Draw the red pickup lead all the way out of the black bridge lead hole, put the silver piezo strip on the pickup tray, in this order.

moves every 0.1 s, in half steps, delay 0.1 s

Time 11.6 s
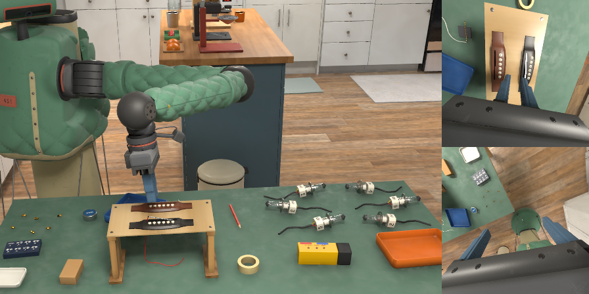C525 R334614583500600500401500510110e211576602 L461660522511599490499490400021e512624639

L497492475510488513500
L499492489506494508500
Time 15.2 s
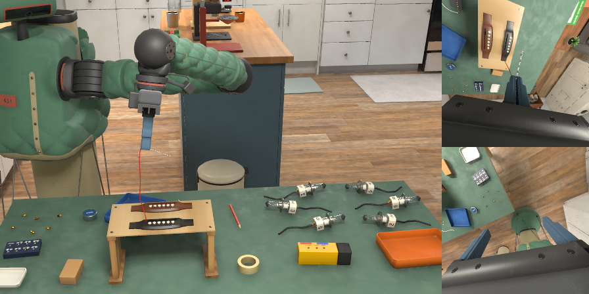C525 R334614583500600500401500510110e211576602 L460620515488595470512472405001e511617639

L497432503488500505500
L499464502
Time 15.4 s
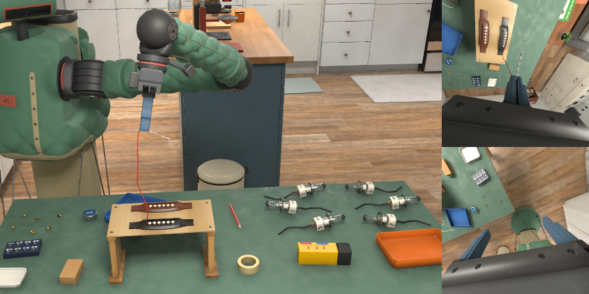C525 R334614583500600500401500510110e211577602 L460610515486593465513467407001e510615639

L499484502
L499496502498500499500
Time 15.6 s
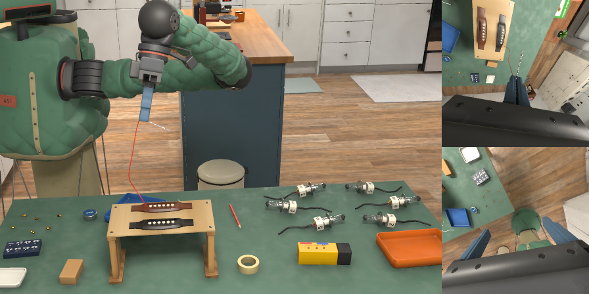C525 R334614583500600500401500510110e211577602 L460606515484591462514464408001e510615639

L497496503
hold
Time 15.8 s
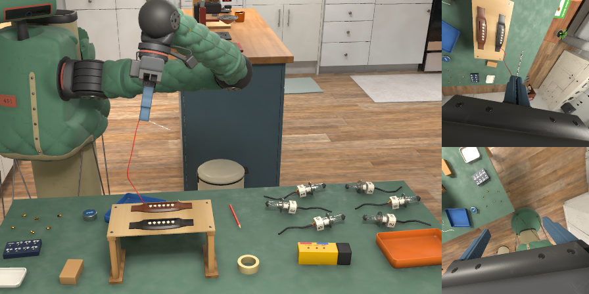C525 R334614583500600500401500510110e211577602 L460606515485591462514464408001e510614639

hold
hold
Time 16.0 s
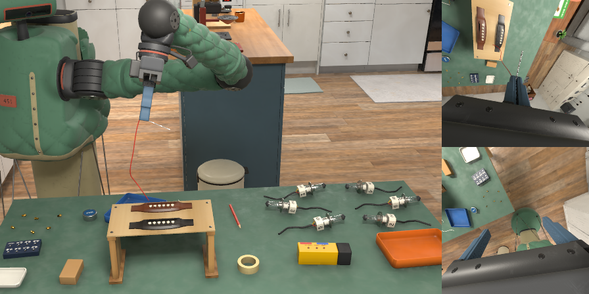C525 R334614583500600500401500510110e211577602 L460606515485591462514464408001e510615639

hold
L496496502
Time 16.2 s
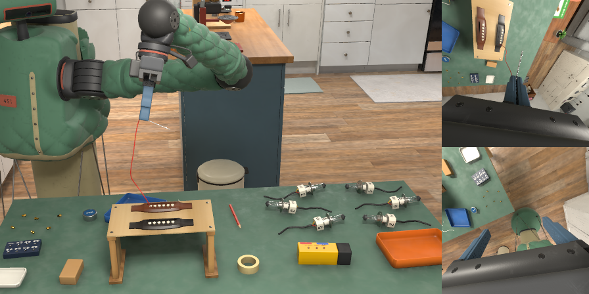C525 R334614583500600500401500510110e211576602 L460606515485591462514464408001e510615639

hold
hold
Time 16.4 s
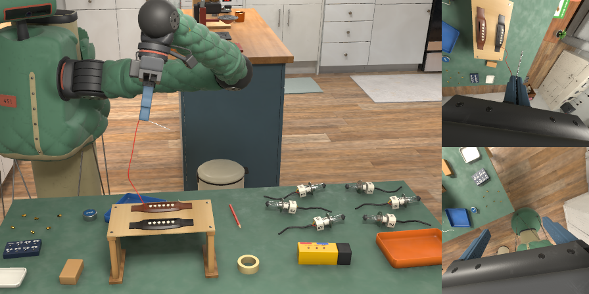C525 R334614583500600500401500510110e211577602 L460606515485591462514464408001e510614639

hold
hold
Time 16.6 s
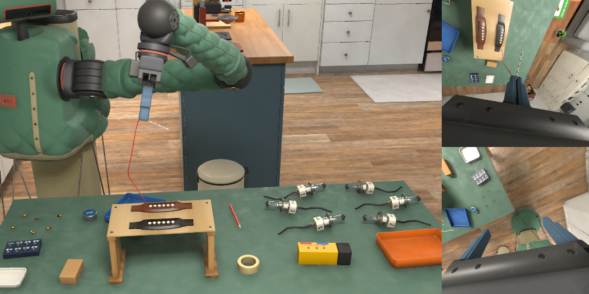C525 R334614583500600500401500510110e211577602 L459606515485591462514464408001e510614639

hold
hold
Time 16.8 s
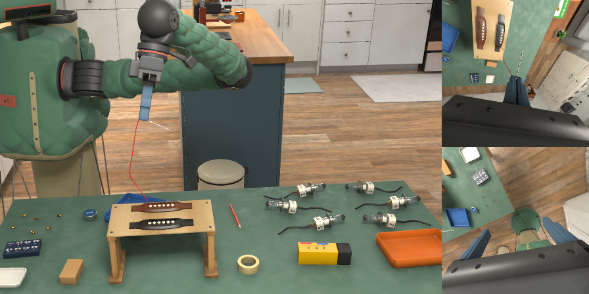C525 R334614583500600500401500510110e211577602 L459606515485591462514464408001e510614639

hold
hold
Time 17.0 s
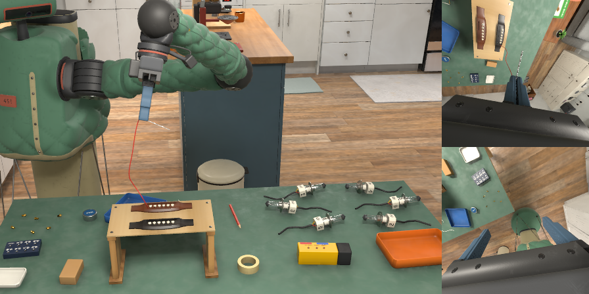C525 R334614583500600500401500510110e211577602 L460606515485591462514464408001e510614639

hold
hold
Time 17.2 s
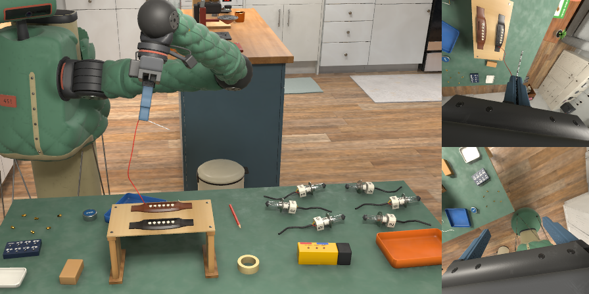C525 R334614583500600500401500510110e211577602 L460606515485591462514464408001e510614639

hold
hold
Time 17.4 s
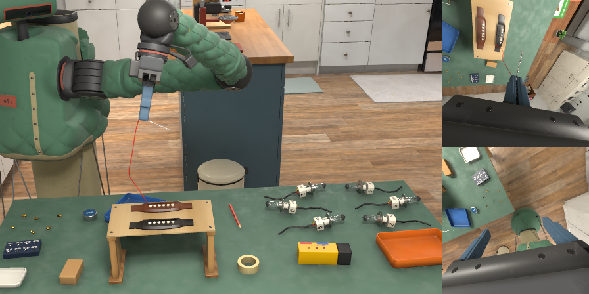C525 R334614583500600500401500510110e211577602 L460606515485591462514464408001e510614639

hold
hold
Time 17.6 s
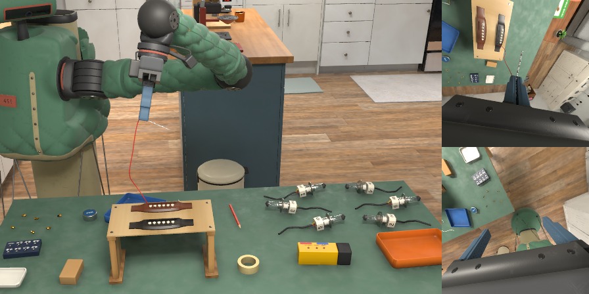C525 R334614583500600500401500510110e211577602 L460606515485591462514464408001e510614639

hold
hold
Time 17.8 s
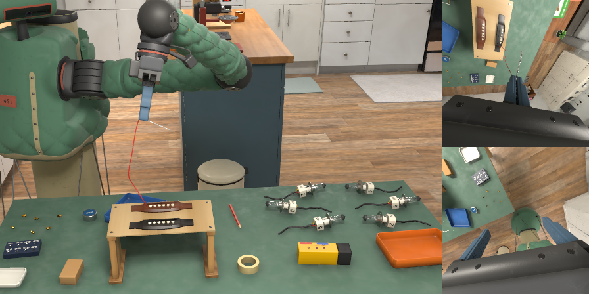C525 R334614583500600500401500510110e211577602 L460606515485591462514464408001e510614639

hold
hold
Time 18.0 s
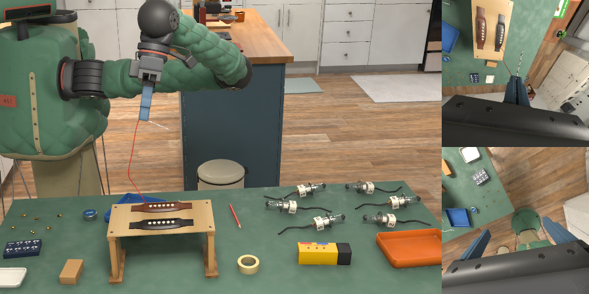C525 R334614583500600500401500510110e211577602 L460606515485591462514464408001e510614639

hold
hold
